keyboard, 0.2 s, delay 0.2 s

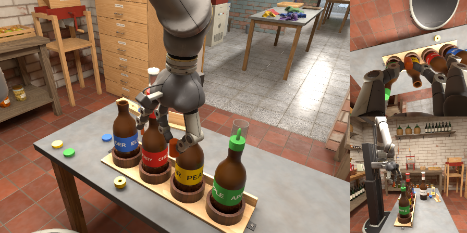R 9 340 457, -4 100 5, -65 -6 76, 20, tips 0 -23 175, 30 99 175, 0 20 177, -30 94 176. Camera 612, 2 52 85, 100 -3 0

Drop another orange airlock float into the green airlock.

> d38 r27 w3 e8 x15
